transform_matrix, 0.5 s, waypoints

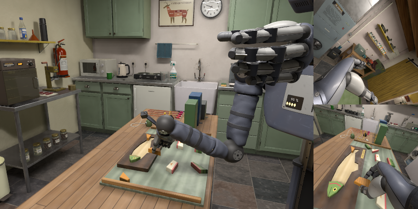R 357 -465 911, 20 -35 -91, -85 -52 2, 11, tips 15 29 124, 15 65 125, 7 45 62, -10 42 56, -22 41 51. L 572 79 1370, 77 -63 -1, -63 -77 12, 96, tips 15 12 123, 21 -106 124, 4 -106 125, -13 -107 122, -28 -104 102. Base. Camera 826 288 1358, -51 -82 -26, -85 53 1
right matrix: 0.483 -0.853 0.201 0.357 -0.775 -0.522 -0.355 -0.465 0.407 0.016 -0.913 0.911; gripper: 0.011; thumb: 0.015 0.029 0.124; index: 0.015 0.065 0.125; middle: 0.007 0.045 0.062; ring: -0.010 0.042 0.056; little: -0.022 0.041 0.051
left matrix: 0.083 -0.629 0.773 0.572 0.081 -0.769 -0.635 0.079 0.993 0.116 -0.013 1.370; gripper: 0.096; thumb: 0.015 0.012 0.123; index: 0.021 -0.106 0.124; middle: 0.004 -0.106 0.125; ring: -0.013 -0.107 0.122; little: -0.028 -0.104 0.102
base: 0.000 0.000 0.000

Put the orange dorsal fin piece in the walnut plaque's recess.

right matrix: -0.031 -0.999 -0.034 0.343 -0.912 0.042 -0.408 -0.516 0.409 0.018 -0.912 0.911; gripper: 0.000; thumb: 0.016 0.040 0.121; index: 0.016 0.054 0.122; little: -0.021 0.041 0.051
left matrix: 0.083 -0.629 0.773 0.572 0.081 -0.768 -0.635 0.078 0.993 0.115 -0.013 1.370
